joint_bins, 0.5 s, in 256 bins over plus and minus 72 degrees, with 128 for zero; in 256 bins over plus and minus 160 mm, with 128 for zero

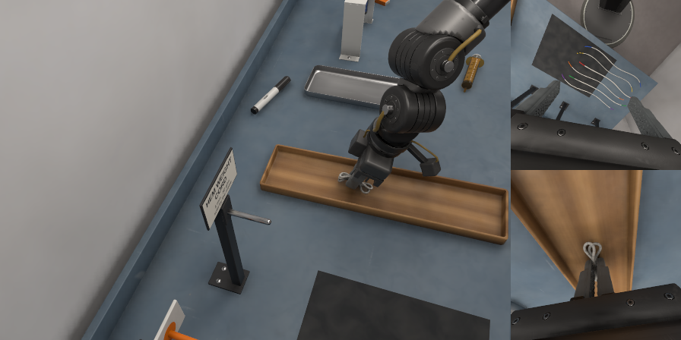R joints -12 86 -28 117 -36 -32 122, 340 -545 884, 32 -11 -94, 33 94 0, 6. L joints 130 -5 -87 115 -69 35 -142, 313 -48 1251, 0 0 -100, 0 100 0, 110. Torso joints 847. Camera 470 -19 1563, 6 -64 -77, -100 0 -9

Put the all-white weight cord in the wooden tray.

128 128 128 128 128 128 128 120 128 128 128 128 128 128 128 255 128
